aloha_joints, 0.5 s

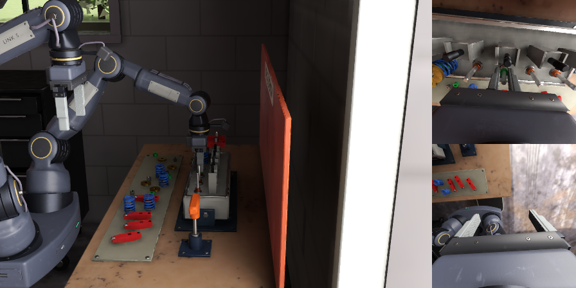R joints -114 15 -117 71 -8 114 -7, 307 -276 437, 0 0 -100, 0 -100 0, 110. L joints -4 38 -3 75 -20 69 9, 557 238 122, 1 1 -100, 0 -100 -1, 17. Torso joints 587. Base. Camera 672 -1367 738, -4 95 -32, 100 4 -1
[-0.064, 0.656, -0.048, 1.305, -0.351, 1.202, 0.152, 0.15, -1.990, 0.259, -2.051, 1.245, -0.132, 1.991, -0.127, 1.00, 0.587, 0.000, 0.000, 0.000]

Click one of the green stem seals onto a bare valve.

[-0.064, 0.656, -0.048, 1.301, -0.347, 1.211, 0.152, 0.29, -1.992, 0.261, -2.055, 1.245, -0.131, 1.991, -0.129, 1.00, 0.587, 0.000, 0.000, 0.000]
